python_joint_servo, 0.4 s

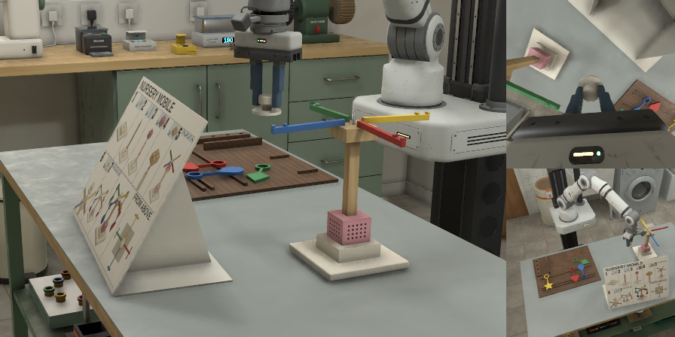R joints -26 38 78 0 64 -7, 622 277 1051, 0 0 -100, 55 -83 0, 28. Torso joints 539. Base. Camera 1359 1547 1338, -47 -84 -27, -87 49 1
arm.servo_j([-0.459, 0.663, 1.355, -0.003, 1.123, -0.122])
arm.gripper.move(0.028)
torso.move(0.539)
base.move(0.000, 0.000, 0.000)

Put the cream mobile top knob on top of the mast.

arm.servo_j([-0.598, 0.728, 1.126, 0.001, 1.282, -0.181])
arm.gripper.move(0.018)
